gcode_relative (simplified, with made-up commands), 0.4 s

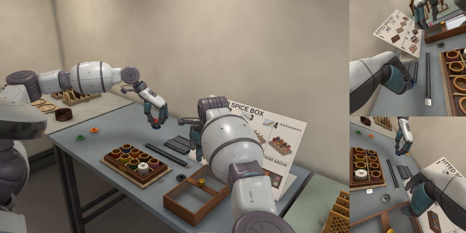R 773 111 944, 0 1 -100, 45 89 1, 52, tips 21 22 154, 34 94 155, 9 94 155. L 764 435 922, 1 1 -100, -74 67 0, 1, tips 22 -45 153, 30 -64 153, 5 -69 155. Base. Camera 238 -608 1511, 47 77 -43, 86 -51 1

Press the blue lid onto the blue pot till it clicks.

T1 G91 G1 X0.0 Y0.0 Z0.0 A0.0 B0.0 C0.0 S52.5
T2 G91 G1 X-93.9 Y-10.3 Z-1.4 A0.0 B0.0 C0.0 S0.0
